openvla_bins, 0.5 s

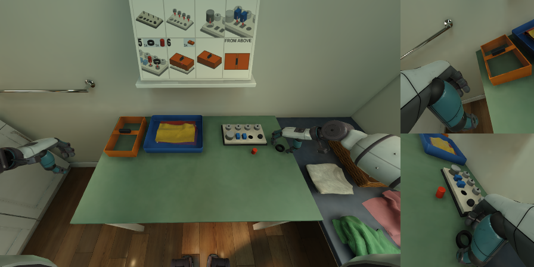R 447 69 789, -3 60 80, -71 -58 41, 60, tips 21 18 153, 30 98 155, 6 98 154. L -549 115 585, 1 62 78, 26 75 -60, 56, tips 22 -19 154, 30 -96 155, 6 -96 155. Base. Head 0 52. Camera 693, 0 -61 -79

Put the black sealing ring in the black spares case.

128 131 132 128 128 128 123 128 130 128 128 126 128 128 128 128 128 128 128 128 128 128 121 128 128 128 128 128 128 128 128 128 128 128 128 128 128
